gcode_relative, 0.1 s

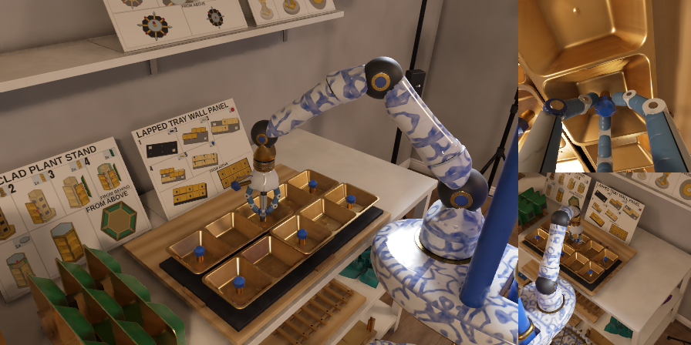R 516 221 83, 1 0 -100, 69 -72 0, 24, tips 0 -18 146, 17 10 146, -19 11 146. Base. Camera -181 977 810, 59 -63 -50, -72 -69 1

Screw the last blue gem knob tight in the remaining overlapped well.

G91 G1 X0.8 Y-0.4 Z0.0 A0.0 B0.0 C-12.2 S9.0
